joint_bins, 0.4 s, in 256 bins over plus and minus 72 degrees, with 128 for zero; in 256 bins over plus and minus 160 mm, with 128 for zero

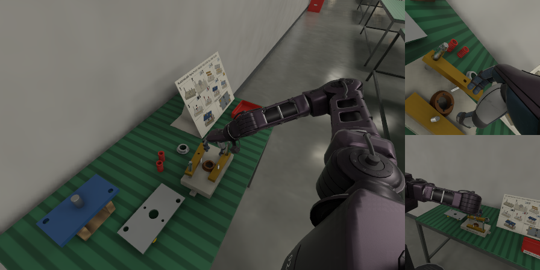R joints 84 94 -112 122 40 -40 52, 385 -378 922, 0 -7 -100, 100 -1 0, 41, tips 13 12 104, 20 66 106, 6 66 105, -8 34 55, -18 33 50. Torso joints 715. Base. Camera 231 115 1493, 28 -67 -69, -90 -43 5

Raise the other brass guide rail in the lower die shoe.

133 134 113 124 123 141 131 130 128 128 128 128 128 128 128 128 128 128 128 128 128 128 128 128 128 128 128
